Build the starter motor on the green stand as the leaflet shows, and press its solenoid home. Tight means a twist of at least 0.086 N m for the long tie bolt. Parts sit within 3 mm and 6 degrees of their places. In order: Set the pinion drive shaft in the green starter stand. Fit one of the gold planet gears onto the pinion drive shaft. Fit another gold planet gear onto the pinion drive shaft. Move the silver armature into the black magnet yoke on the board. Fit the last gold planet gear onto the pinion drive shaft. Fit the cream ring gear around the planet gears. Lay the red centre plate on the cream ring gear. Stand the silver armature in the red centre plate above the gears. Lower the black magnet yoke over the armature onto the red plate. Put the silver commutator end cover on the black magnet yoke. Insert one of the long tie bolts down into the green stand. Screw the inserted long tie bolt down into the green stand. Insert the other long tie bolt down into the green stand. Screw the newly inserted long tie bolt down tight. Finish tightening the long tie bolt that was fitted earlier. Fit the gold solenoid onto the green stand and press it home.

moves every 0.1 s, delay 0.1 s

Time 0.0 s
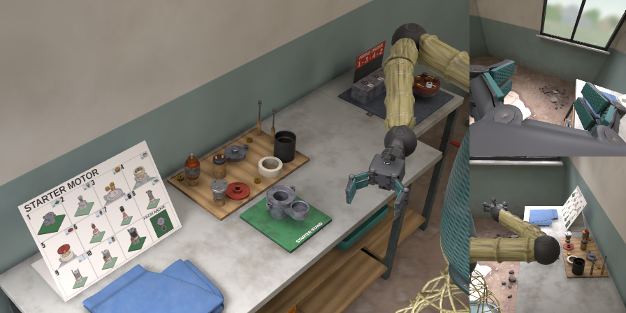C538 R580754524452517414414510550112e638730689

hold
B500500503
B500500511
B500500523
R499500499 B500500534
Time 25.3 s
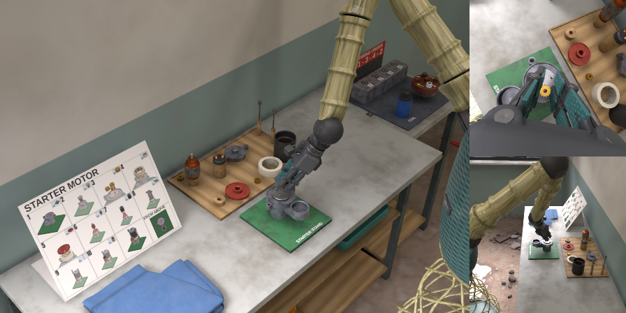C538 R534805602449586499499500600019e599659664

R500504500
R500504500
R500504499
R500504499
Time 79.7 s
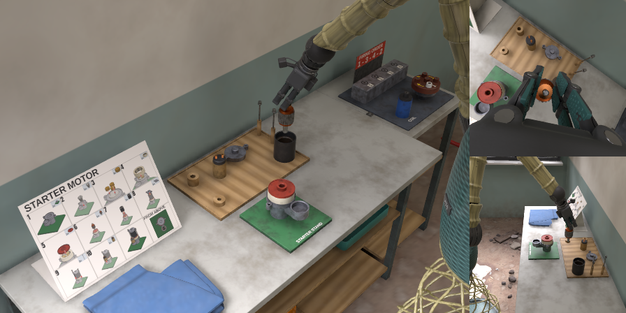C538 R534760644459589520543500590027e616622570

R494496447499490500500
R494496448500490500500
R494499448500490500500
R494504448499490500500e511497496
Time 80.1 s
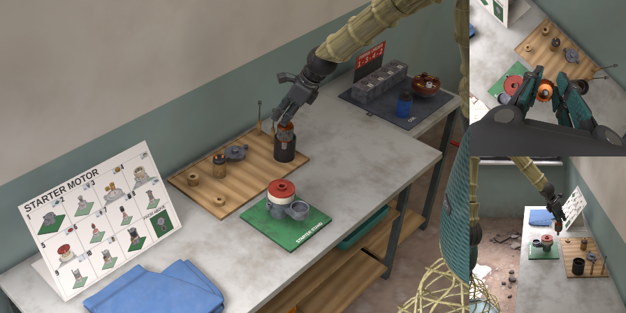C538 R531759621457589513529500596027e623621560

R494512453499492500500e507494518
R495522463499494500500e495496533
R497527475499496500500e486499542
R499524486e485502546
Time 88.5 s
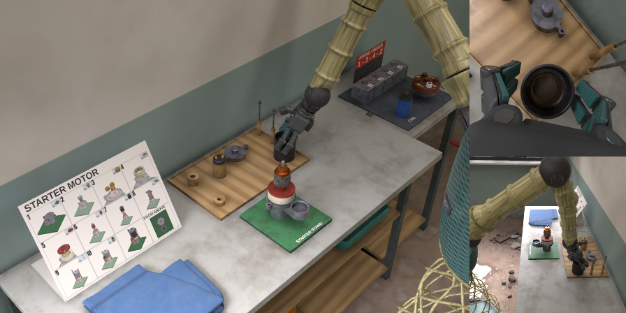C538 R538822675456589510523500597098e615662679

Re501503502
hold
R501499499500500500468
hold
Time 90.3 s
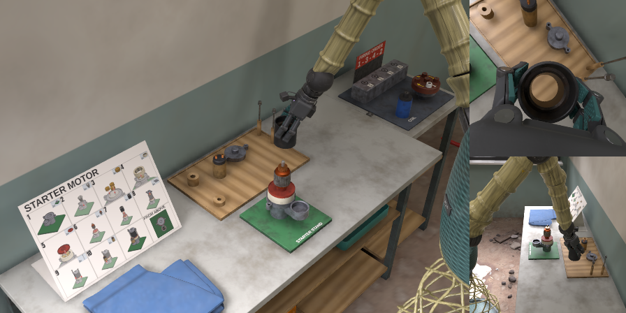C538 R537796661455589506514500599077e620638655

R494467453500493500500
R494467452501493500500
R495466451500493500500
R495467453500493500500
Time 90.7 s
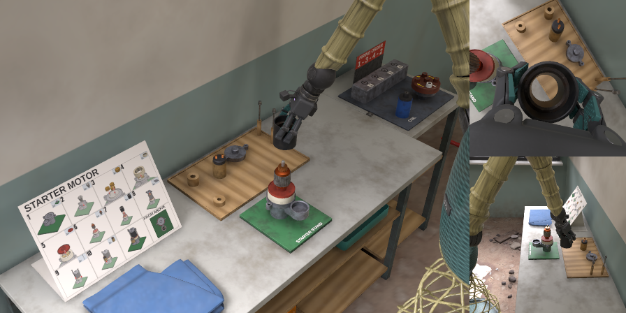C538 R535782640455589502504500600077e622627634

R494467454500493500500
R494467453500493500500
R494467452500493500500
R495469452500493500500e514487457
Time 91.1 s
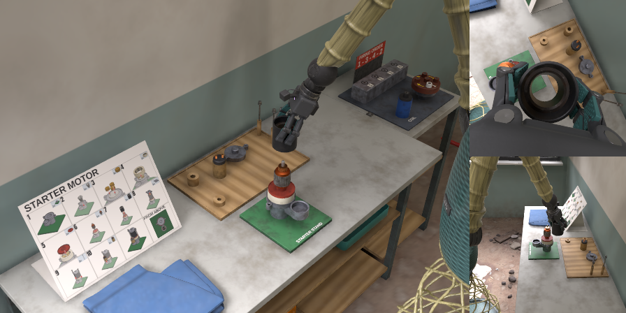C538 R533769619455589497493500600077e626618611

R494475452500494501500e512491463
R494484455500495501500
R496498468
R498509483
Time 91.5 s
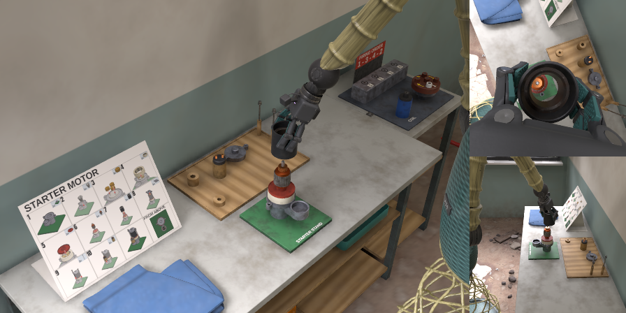C538 R531763601455589495487499599077e629616597

R499509495
hold
hold
hold
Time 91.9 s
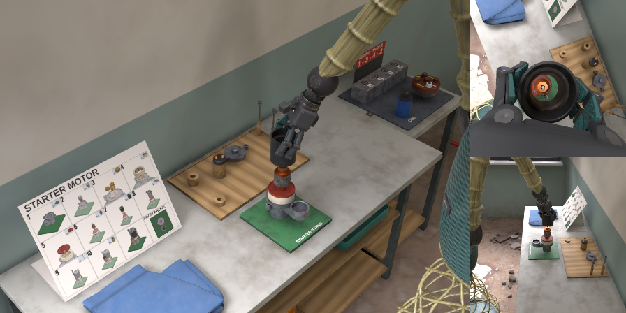C538 R530766600455589494486500599077e626617600

hold
hold
R501498501
R501498500
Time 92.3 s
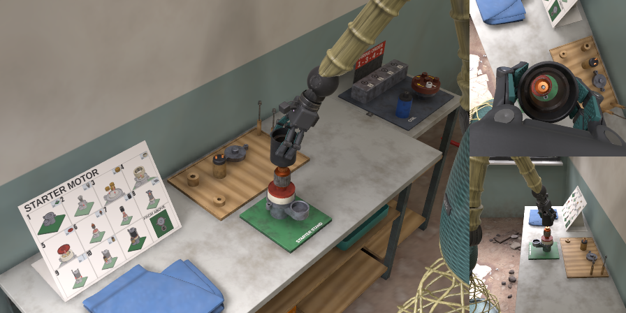C538 R530766600455589494486500599077e626617600

hold
hold
hold
hold
R501505500500500499500
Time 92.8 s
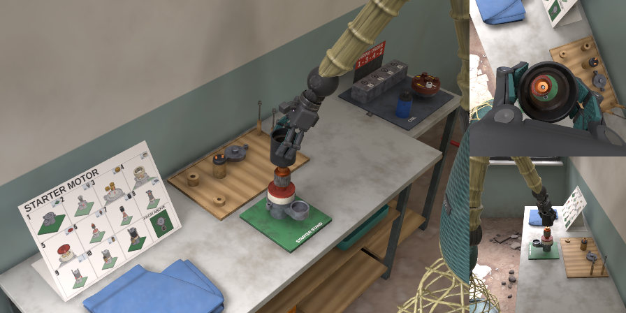C538 R530767600455589494486500599077e626617600

R501514500499500499500
R500524500
R501529500
R502527499
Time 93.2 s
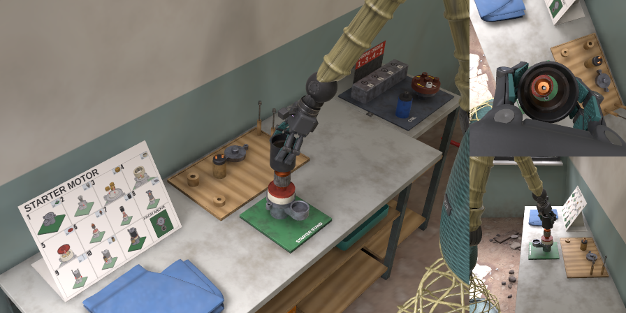C538 R530775600456589494487500599077e617622610

R502520499
R502509499
hold
hold
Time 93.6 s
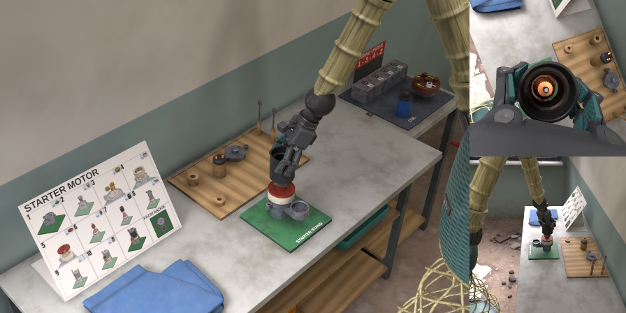C538 R530783600456589493486501599077e612626617

R501497499
hold
hold
hold
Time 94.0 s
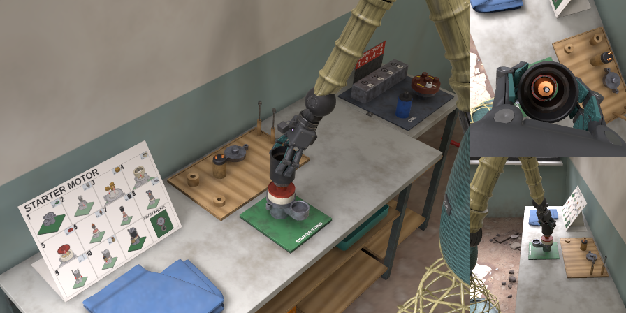C538 R530783600456589493486501599077e612626617

hold
R501497499
R501497499
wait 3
R501499500501500500500
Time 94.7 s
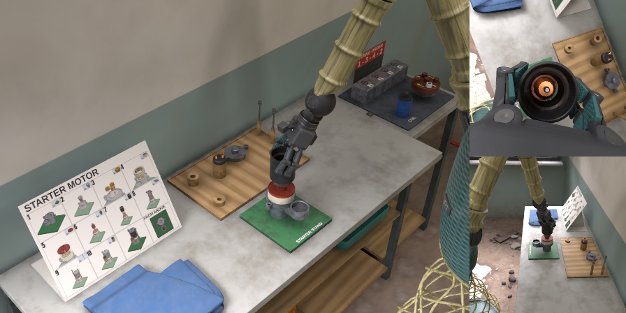C538 R530783600456589493486501599077e612626617

R501500500
R501501499501500500500
R501502500
R501503500
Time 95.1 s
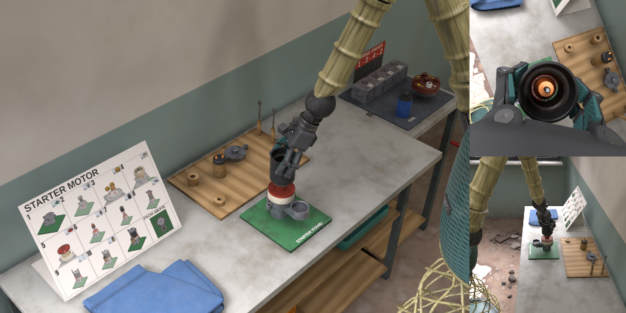C538 R530785600456590495486499599077e610626616

R501503500
R501502499
R501502499
R501502499
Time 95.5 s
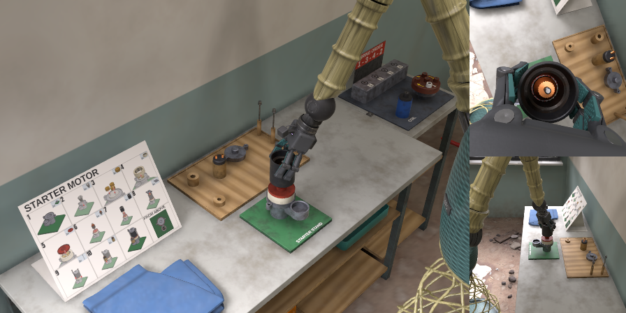C538 R530787600456590495486499599077e608628619

R501502500
R501502500
R501502499
R501503499
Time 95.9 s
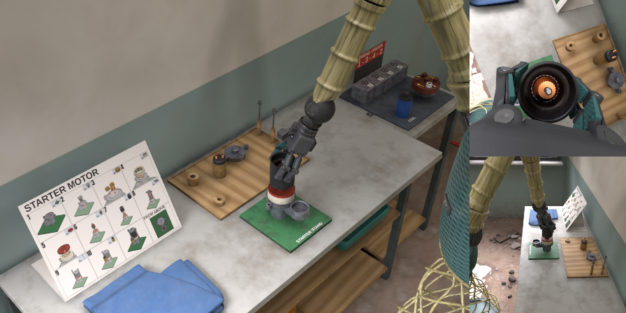C538 R530789600456589495487499599077e606630621

R501503499
R501502500
R501502500
R501502499
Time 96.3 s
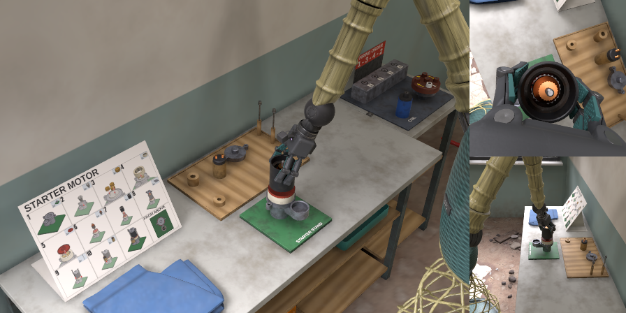C538 R530792600456589495486499599077e604632623

R501502499
R501503500
R501503500
R501502500
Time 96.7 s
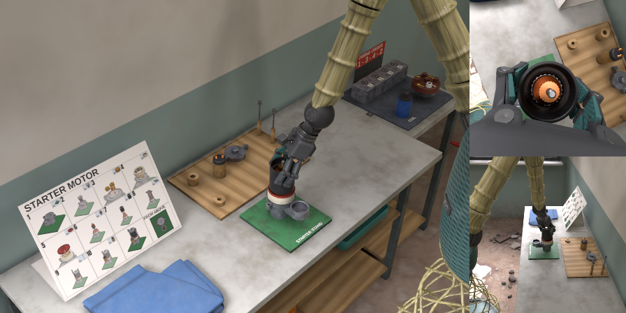C538 R530794600456589495487499599077e602634625

R501502499
R501502499
R501501500
hold
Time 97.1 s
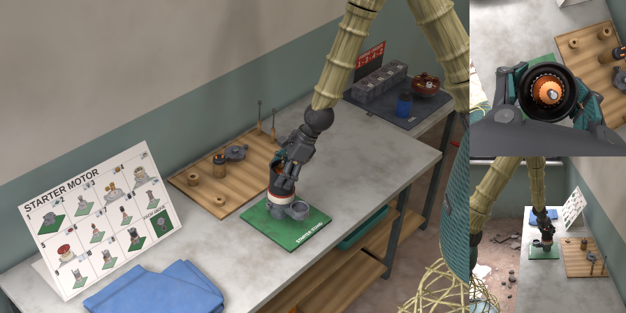C538 R530796600456589494486500599077e601635628

hold
R501497499500500500500
hold
hold
R500497500
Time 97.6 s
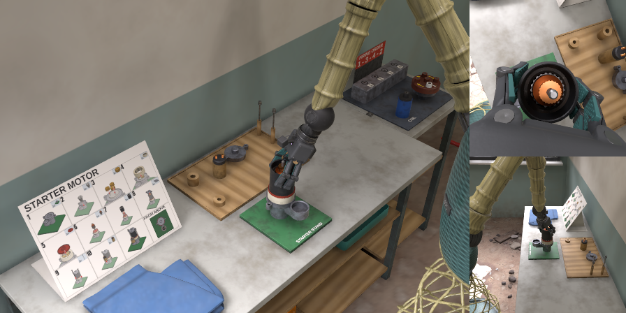C538 R530796600456589494487500599077e601635628

R500500500500500500510
R500500500500500500508
hold
hold
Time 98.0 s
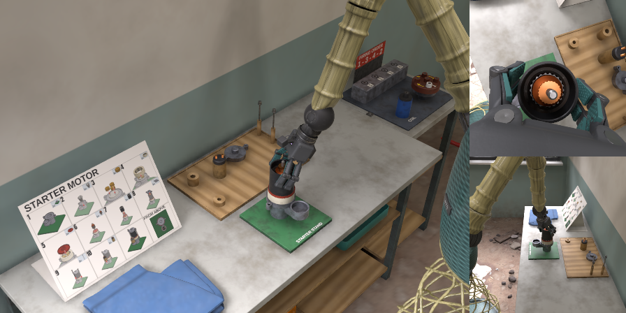C538 R530796600456589494487500599086e601635628

hold
hold
R501492499
R500482499
R500469499
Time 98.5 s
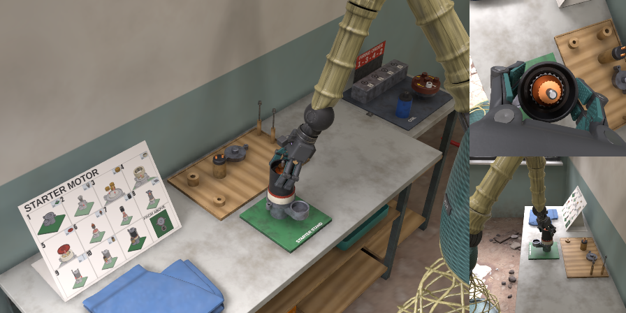C538 R530794600456589494487500599086e604632625

R500459500501500500500
R498453505
R494455512500501501493
R488473526500502502500
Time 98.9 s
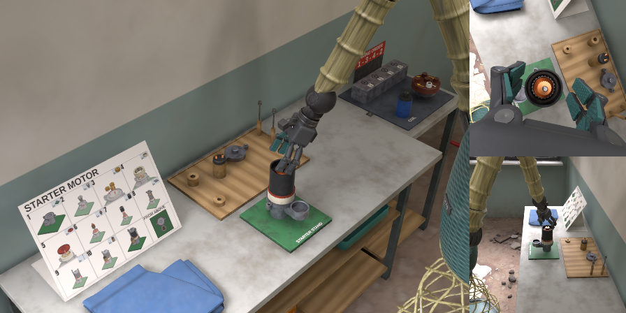C538 R530775601455589495486499599085e620620608

R482495539500502502490
R478512545499502503500
R479520544500503503494
R482523543500503504500
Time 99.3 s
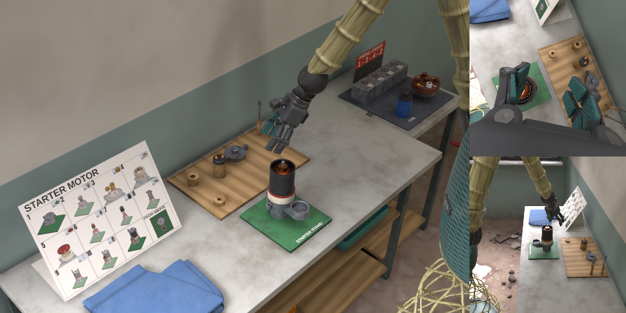C538 R521774618452588495490500599070e616625623

R481522541500503504494
R481523542500503504500
R481523542501503504494
R481523542501502504500
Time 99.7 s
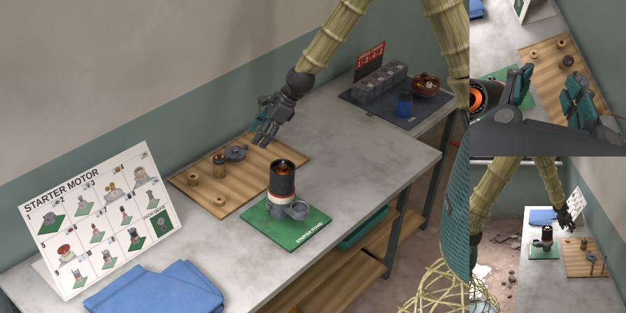C538 R513784637447585497494500600056e611638646

R481522542500503504495
R481523542500503504500
R481523541500503504497e495533538
R481525540500503504500
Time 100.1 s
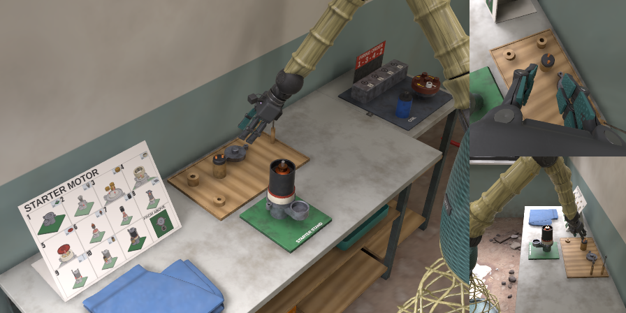C538 R504794655443582499498500600045e608652664

R482527538500502504500
R485530533500502503500
R488532527
R492528516
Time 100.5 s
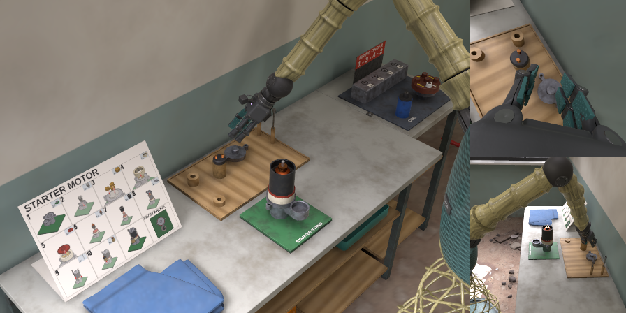C538 R496807671439579500501500600044e605668678

R496520505
R500509500
hold
R500499499500500501500
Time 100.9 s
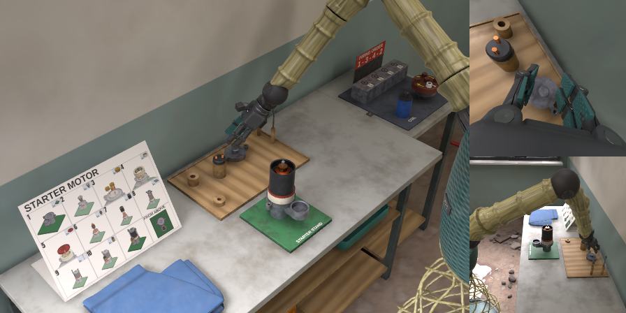C538 R495815675439579501501500600044e604674681

hold
hold
R500505500
R500511500
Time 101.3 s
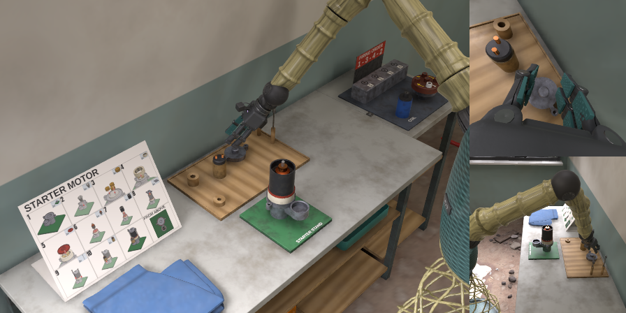C538 R494815675438579501501500600044e604675683

R500516501
R500518501
R500515499
R501511499
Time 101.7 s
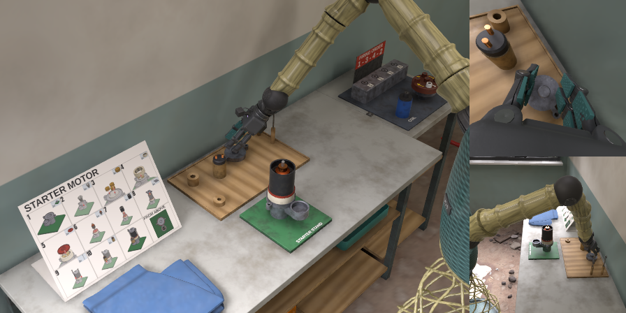C538 R494822675439579501502500600044e603682686

R500505499
hold
hold
R500499499500500500469
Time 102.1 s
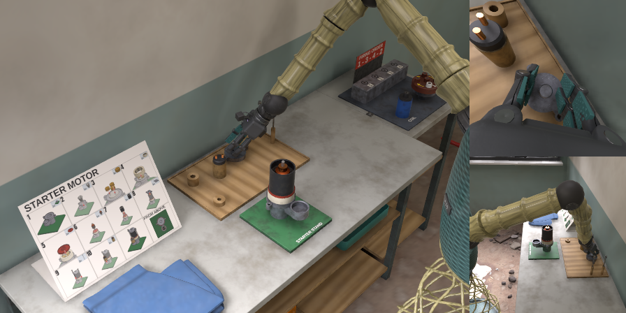C538 R494824675438579501501500600044e603684687

hold
hold
hold
hold
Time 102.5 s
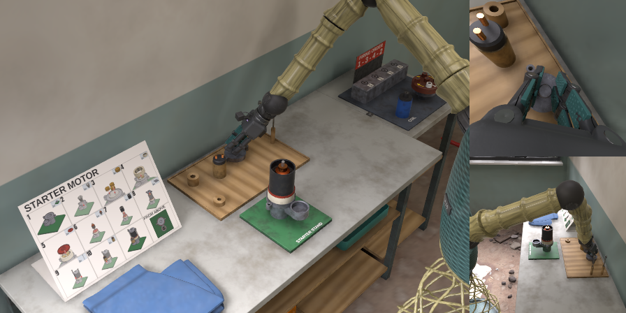C538 R494824675438579501501500600025e603684687

hold
R501491500
R501480499
R503466494
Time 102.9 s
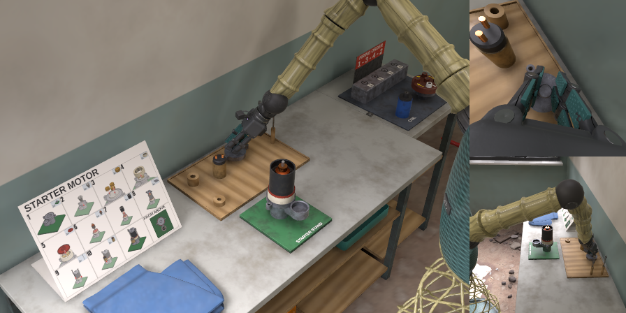C538 R494821675438579501501500600025e604680686

R505456487
R509454479
R513458471
R516464465
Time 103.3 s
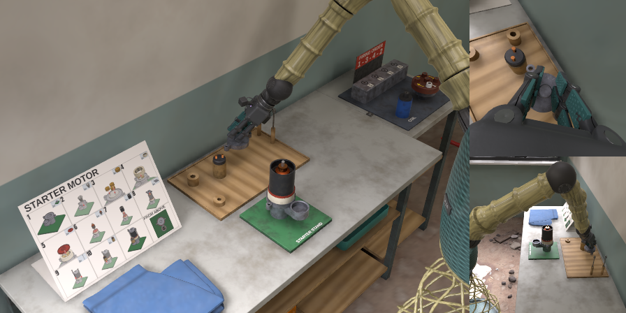C538 R498802667438579501501500600025e609663676

R517469461e508463470
R519472458e507466469
R519472457e509468470
R519472457e511469470
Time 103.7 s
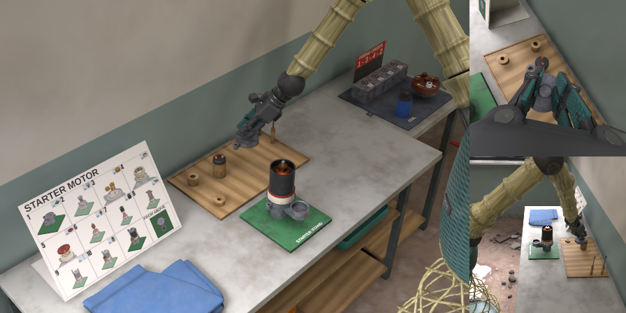C538 R507789649438579501501500600025e614648664

R519473458500500499500e512470468
R519473458e513471466
R519472457e514470464
R519472457e514471461
